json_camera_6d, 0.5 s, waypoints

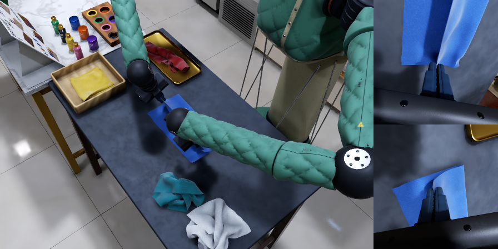R -99 -100 1357, 30 36 88, 74 -67 3, 2. L 42 67 1227, 29 36 89, 74 -67 3, 2. Base. Camera 1104, 0 -58 -81
{"right": {"position": [-0.099, -0.100, 1.357], "rotation": [-0.605, -0.644, 0.468, 0.738, -0.674, 0.027], "gripper": 0.002}, "left": {"position": [0.042, 0.067, 1.227], "rotation": [-0.607, -0.648, 0.460, 0.739, -0.673, 0.027], "gripper": 0.002}, "base": [0.000, 0.000, 0.000]}

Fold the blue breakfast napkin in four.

{"right": {"position": [-0.126, -0.068, 1.366], "rotation": [-0.607, -0.645, 0.464, 0.722, -0.692, -0.018], "gripper": 0.003}, "left": {"position": [0.013, 0.106, 1.244], "rotation": [-0.607, -0.645, 0.464, 0.723, -0.691, -0.015], "gripper": 0.004}, "base": [0.000, 0.000, 0.000]}
